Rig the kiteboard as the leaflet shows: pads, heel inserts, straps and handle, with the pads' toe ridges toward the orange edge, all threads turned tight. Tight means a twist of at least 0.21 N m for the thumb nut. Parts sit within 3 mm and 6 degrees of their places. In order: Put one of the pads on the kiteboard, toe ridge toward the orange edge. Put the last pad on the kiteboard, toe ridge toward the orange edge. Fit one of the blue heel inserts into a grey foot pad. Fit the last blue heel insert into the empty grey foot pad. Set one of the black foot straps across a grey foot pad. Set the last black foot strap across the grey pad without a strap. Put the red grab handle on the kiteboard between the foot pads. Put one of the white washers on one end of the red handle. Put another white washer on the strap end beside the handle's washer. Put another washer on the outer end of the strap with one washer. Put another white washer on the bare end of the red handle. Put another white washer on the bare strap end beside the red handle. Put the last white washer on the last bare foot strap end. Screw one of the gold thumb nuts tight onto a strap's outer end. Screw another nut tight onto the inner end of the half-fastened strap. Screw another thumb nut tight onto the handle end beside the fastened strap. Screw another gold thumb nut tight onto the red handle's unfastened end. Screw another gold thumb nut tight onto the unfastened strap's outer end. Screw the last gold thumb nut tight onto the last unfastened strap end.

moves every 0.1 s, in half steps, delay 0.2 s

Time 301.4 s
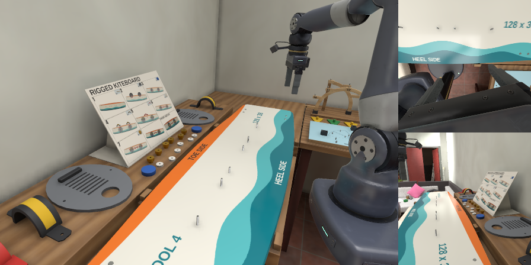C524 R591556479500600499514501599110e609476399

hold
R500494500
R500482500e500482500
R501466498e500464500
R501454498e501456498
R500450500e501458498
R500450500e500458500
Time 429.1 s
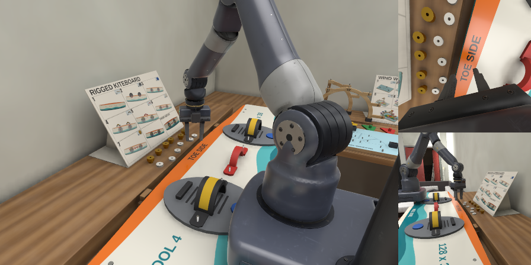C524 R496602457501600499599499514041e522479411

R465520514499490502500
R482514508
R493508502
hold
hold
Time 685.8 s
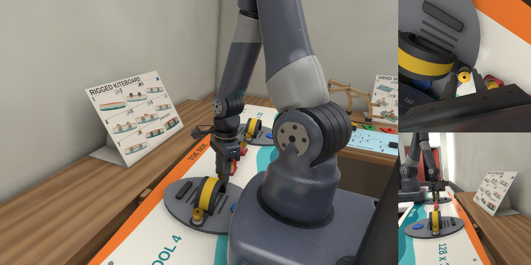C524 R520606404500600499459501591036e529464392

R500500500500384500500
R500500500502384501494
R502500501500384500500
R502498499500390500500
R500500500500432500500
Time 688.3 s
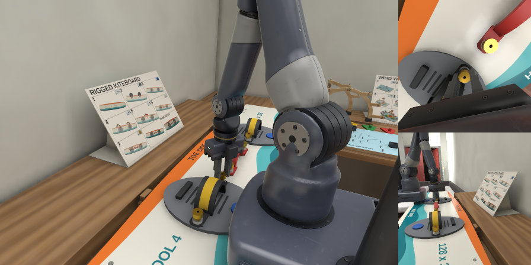C524 R520606404500600499592500539025e529465392

R502500501500616500500
R502500501500620500500
R502500501500618500500
R502500501500616500500
R502500501500618500500
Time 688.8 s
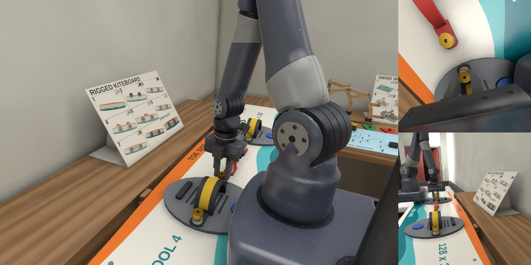C524 R520606404500600500569500428025e529465392

R502500501500618500500
R502500501500618500500
R502500501498618499500
R502500501500600500511
R502500501500518500500
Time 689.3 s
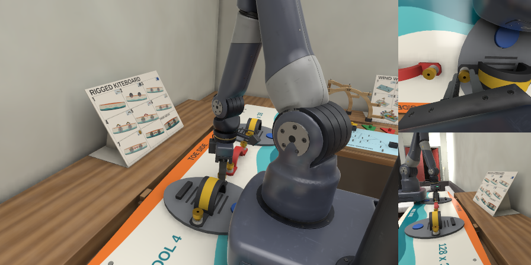C524 R520606404500600500465500406025e529465392

R500500500498430499500
R500500500498390499500
R501500498500384500500
R501498498500382500500
R500498500500380500500
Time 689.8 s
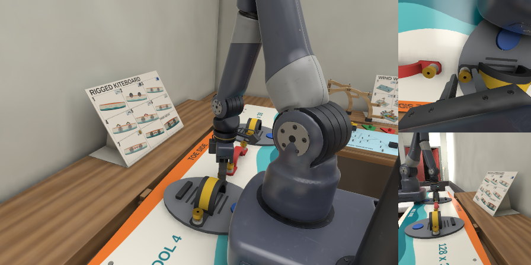C524 R520607404500600499502499400036e528465392

R502500501500382500500
R502500501500386500500
R500500500500384500500
R500500500500384500500
R500500500498384499500
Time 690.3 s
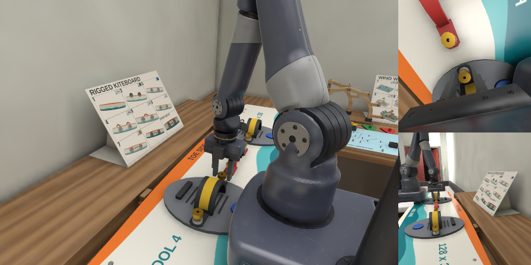C524 R520606404500600500591499458036e528465392

R502498501498382499500
R502498501500382500500
R501500498500384500500
R501500498500380500500
R500500500500384500500
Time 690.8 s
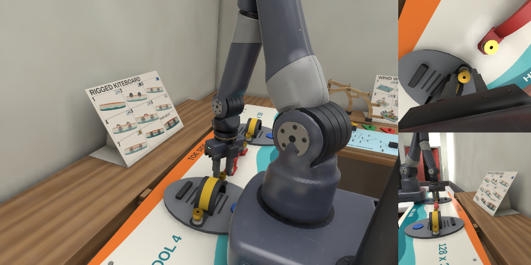C524 R520606404501600499571500570036e529465392

R500500500500384500500
R500500500500384500500
R502500501500384500500
R502500501500384500500
R500498500500384500500
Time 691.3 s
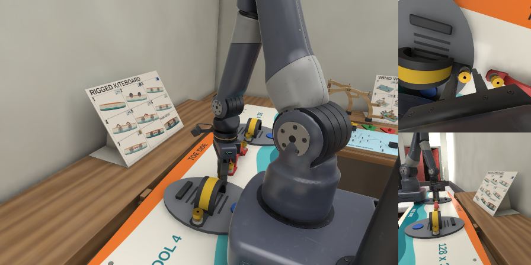C524 R520606404500600500480500598036e528465392

R500498500500380500500
R500500500500384500500
R500500500500382500494
R500500500500382500500
R502500501500390500500
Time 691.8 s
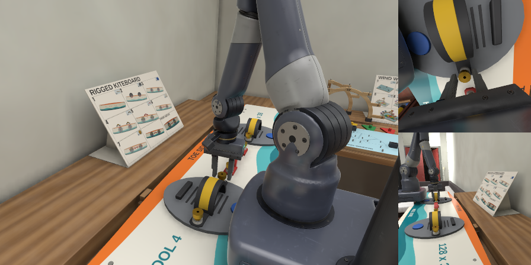C524 R520606404500600500404501527036e528465392

R502500501500432500500
hold
hold
hold
hold
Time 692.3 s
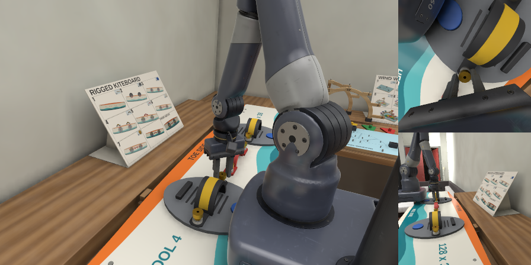C524 R520606404501600500407500464030e528465392

hold
R500500500499548502485
R500500500500598500500
R501500498500618500500
R501500498500616500500
R501500498500614500500
R500500500500616500500
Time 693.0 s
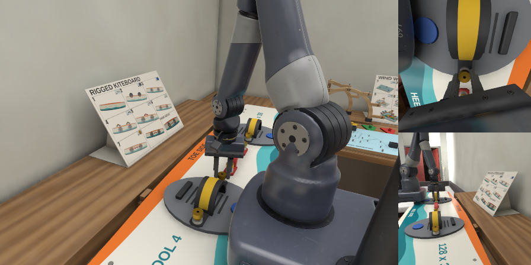C524 R520606404500600500402500522026e528465392

R500500500500616500500
R500500500500618500500
R500500500500616500500
R500500500500618500500
R500500500500618500500
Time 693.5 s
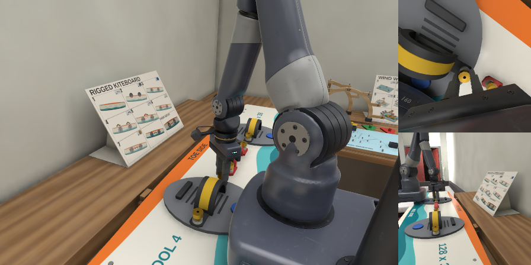C524 R520607404500600500474500597025e528465392

R500500500500616500500
R500500500500618500500
R500500500500618500500
R500500500500618500500
R500500500500616500500
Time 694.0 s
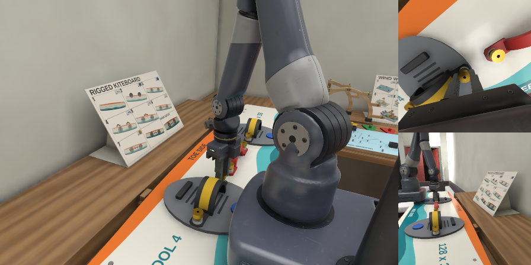C524 R520607404501600500575500566025e528465392

R500500500500616500500
R502500501500616500500
R502500501500618500500
R502500501500618500500
R502500501500618500500
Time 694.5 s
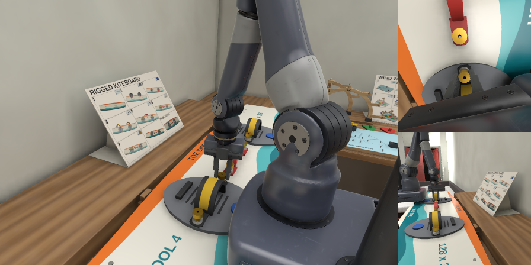C524 R520607404500600499588499453025e528465392

R502500501500616500500
R502500501500618500500
R502500501500616500500
R502500501500618500500
R502500501500602500511
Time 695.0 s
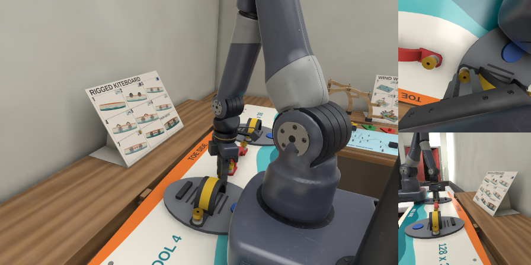C524 R520607404500600499509499400025e528465392

R502500501500520500500
R502500499500432500500
R501500498500390500500
R500498500500382500500
R500498500500384500500
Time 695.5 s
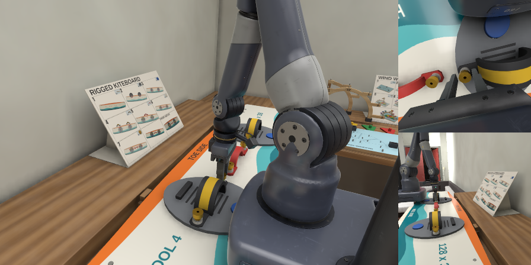C524 R520607404500600499470499405036e528465392

R500500500500386500500
R500500500500382500500
R500500500500384500500
R502498501500382500500
R502500501500382500500
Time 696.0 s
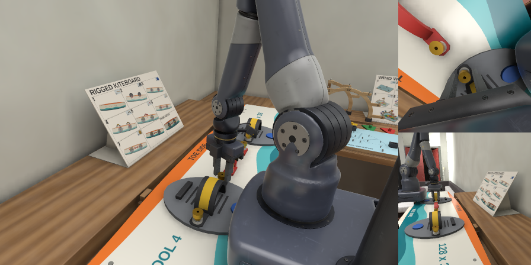C524 R520607404500600499571499430036e528465392

R500500500500382500500
R501500498500384500500
R500498500500384500500
R500498500500382500500
R500500500500382500500
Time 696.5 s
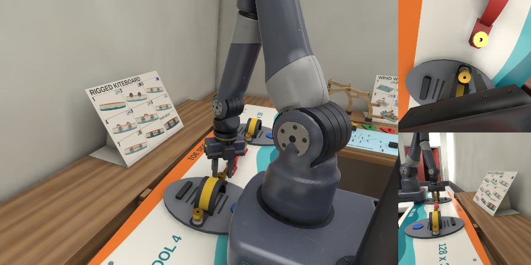C524 R520607404500600500595500532036e528465392

R502500501500382500500
R502500501500384500500
R500500500500382500500
R500500500500384500500
R500500500500384500500
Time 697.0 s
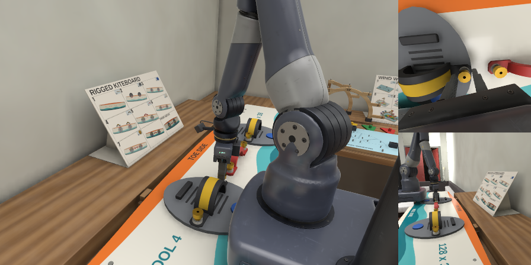C524 R520607404500600499502501600036e528465392

R502500501500384500500
R502500501500384500500
R500498500502384501500
R501498498502384501494
R501500498500384500500
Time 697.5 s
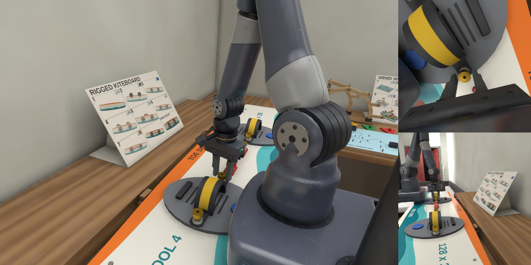C524 R520607404500600499412501548036e528465392

R500500500500390500500
R500500500500432500500
R502500501500476500500
hold
hold
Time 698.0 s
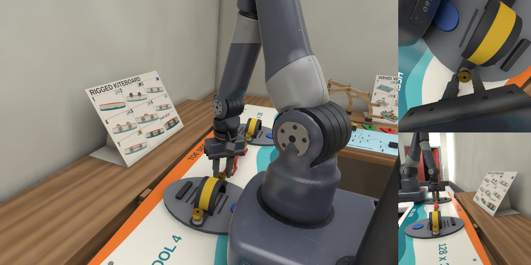C524 R520607404500600500406500467030e528465392

hold
hold
R500498500500550500485
R500498500500598500500
R500500500500614500500
R501500498500618500500
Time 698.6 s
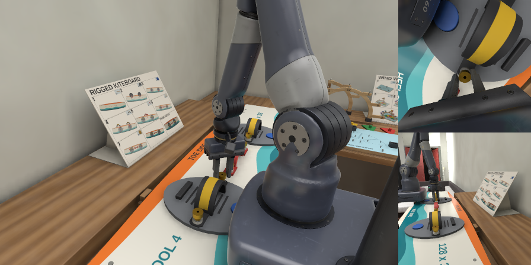C524 R520607404500600500402500480029e528465392

R501500498500618500500
R501500498500618500500
R500500500500618500500
R500500500500618500500
R500500500500620500500
